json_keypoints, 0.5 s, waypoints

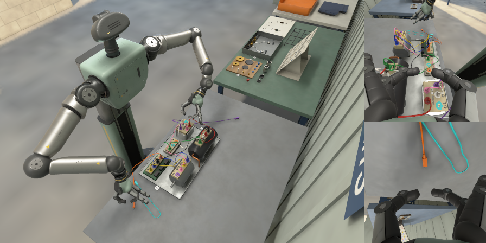R 375 -415 77, 34 -30 -89, 81 57 12, 22, tips 0 -20 129, 23 103 129, 0 19 131, -23 102 129. L 380 139 221, -6 -87 -49, -100 8 -2, 22, tips 0 21 129, 23 -102 129, 0 -19 130, -23 -98 133. Base. Camera 905 -639 1247, -38 54 -75, 84 55 -4
{"right": {"points": [334.8, -379.7, 184.4, 358.5, -427.1, 74.8, 392.3, -403.3, 79.7], "thumb": [0.0, -20.2, 129.1], "index": [23.0, 102.8, 129.0], "middle": [0.0, 19.1, 130.9], "ring": [-23.0, 102.3, 129.5]}, "left": {"points": [387.8, 243.7, 279.9, 359.4, 141.0, 220.8, 401.0, 137.5, 221.6], "thumb": [0.0, 20.9, 128.8], "index": [23.0, -102.3, 129.2], "middle": [0.0, -18.5, 130.3], "ring": [-23.0, -98.3, 132.9]}, "base": [0.0, 0.0, 0.000]}

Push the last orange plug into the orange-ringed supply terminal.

{"right": {"points": [334.4, -348.6, 149.2, 358.0, -403.6, 43.2, 391.9, -379.6, 46.5], "thumb": [0.0, -20.3, 129.0], "index": [23.0, 102.8, 129.2], "middle": [0.0, 19.2, 130.9], "ring": [-23.0, 102.5, 129.5]}, "left": {"points": [419.0, 380.2, 297.3, 390.3, 277.6, 238.3, 431.6, 274.0, 239.0], "thumb": [0.0, 21.1, 129.2], "index": [23.0, -102.3, 129.4], "middle": [0.0, -18.9, 130.3], "ring": [-23.0, -102.0, 129.3]}, "base": [0.0, 0.1, 0.000]}
